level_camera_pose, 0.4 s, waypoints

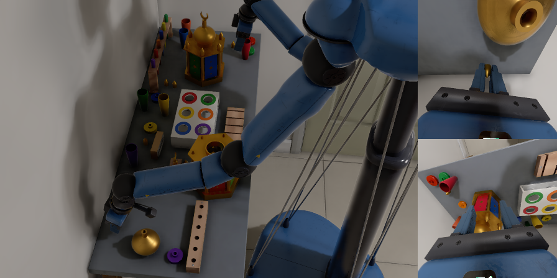R 110 1191 1599, -18 97 17, -14 14 -98, 54. L -281 1354 899, -24 97 9, -35 0 -94, 15. Base. Camera 1404, 0 73 68, 100 0 0
R528798650482597517486514402054 L430839475476597509465500406015 B500500500

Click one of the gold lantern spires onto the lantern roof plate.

L457820489476597509465500406000
